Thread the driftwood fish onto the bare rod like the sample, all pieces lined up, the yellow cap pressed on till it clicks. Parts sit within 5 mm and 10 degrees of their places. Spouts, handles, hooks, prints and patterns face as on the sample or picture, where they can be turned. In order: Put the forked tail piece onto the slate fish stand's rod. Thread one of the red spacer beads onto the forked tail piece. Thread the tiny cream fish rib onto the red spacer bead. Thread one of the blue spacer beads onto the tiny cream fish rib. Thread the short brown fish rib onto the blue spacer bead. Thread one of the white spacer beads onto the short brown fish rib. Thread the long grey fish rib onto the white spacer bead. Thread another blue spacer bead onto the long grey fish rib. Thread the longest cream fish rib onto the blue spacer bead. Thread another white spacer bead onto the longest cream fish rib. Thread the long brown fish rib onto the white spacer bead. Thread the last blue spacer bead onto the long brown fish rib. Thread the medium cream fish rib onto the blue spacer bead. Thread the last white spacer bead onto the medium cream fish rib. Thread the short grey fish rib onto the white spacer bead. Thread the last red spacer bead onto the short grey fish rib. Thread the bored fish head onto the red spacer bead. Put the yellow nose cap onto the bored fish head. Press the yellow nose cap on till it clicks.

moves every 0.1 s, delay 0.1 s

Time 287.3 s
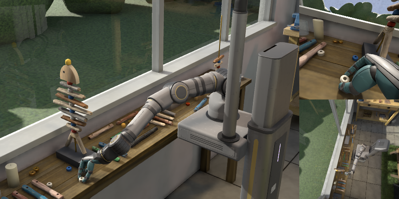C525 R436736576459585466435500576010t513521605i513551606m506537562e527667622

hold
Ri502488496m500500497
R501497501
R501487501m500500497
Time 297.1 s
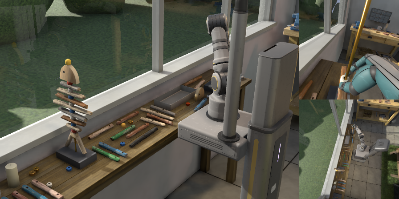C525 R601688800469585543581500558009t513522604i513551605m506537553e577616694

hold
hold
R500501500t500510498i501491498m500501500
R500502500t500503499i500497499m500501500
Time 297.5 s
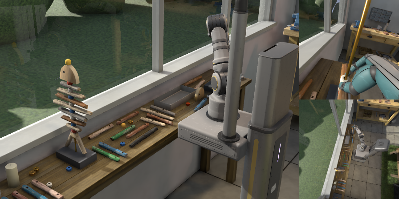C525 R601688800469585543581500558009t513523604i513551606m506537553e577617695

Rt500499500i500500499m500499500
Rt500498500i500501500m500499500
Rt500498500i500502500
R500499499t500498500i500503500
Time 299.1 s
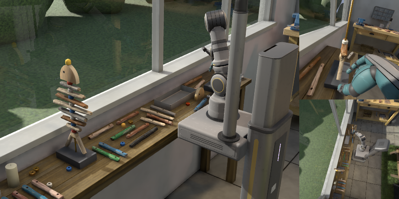C525 R585701770466585541577500564019t513517604i513562605m505536562e569609677

R448525474499496500500
R445522475499497500500
R444520476500496500500
R443518476500496500500
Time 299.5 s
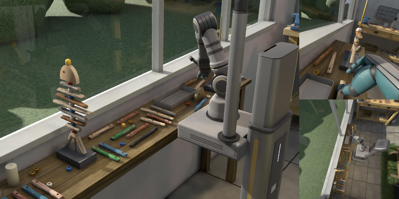C525 R569709762465585539574500567019t513517604i513562605m505536562e560611675

R444518474500496500500
R445516472500496500500
R447515468500496500500
R449514465499496500500
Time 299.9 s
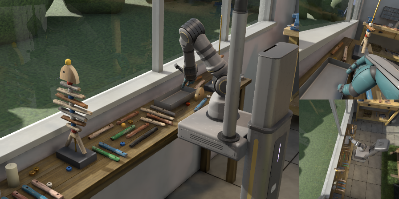C525 R549715752463585538571500570019t513517604i513562605m505536562e546616666

R452513461499496500500
R454512458500496501500
R458512455500496501500
R461513453500496500500
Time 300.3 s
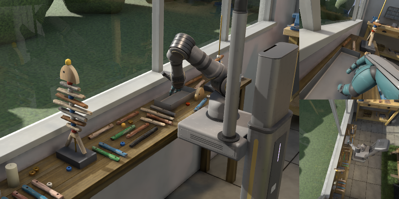C525 R530721736461585536568500574019t513517604i513562605m505536562e533630640

R468517454
R477520459500497500500
R489521469
R497519480
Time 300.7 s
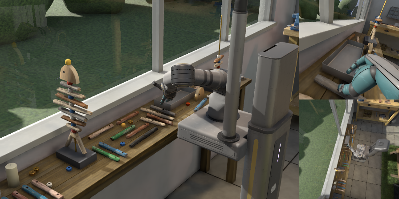C525 R521726722460584535565500576019t513517604i513562605m505536562e534647620

R501513489
hold
hold
hold
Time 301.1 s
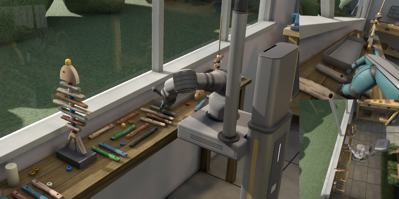C525 R521730718459585535565500576019t513517604i513562605m505536562e536651615

hold
hold
hold
R501500502
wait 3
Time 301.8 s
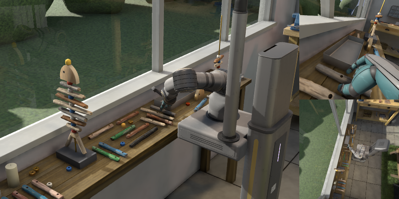C525 R521730718459585535565500576019t513517604i513562605m505536562e535651615

R495503504497500502500
R491506508496500503500
R491507508496500503500
R495506505498500502500
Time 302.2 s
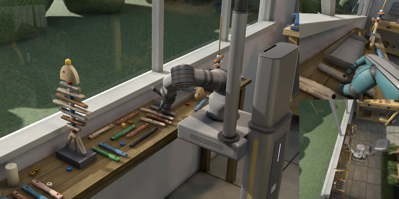C525 R519732720457585532565504576019t513517604i513562605m505536562e533647621

R497503500
R497501497
R496500495
R496500495
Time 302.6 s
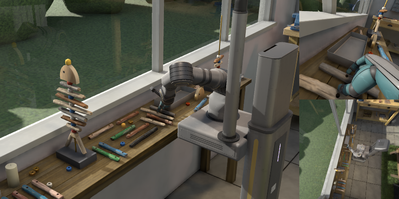C525 R517733719457585531565505576019t513517604i513562605m505536562e533647621

R501498498501500499500
R506496501502500498500
R509497503503500497500
R509499503503500498500
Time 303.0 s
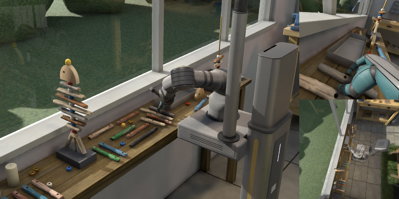C525 R518732719458585532565503576019t513517604i513562605m505536562e534650618

R507501503502500498500
hold
hold
hold
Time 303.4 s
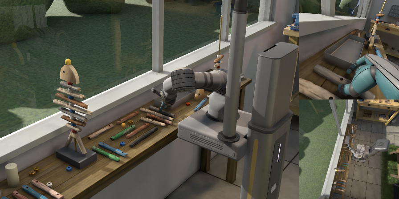C525 R520732719460585534565500576019t513517604i513562605m505536562e534651617

R498504502
R497508504
R496510505
R496509504
hold
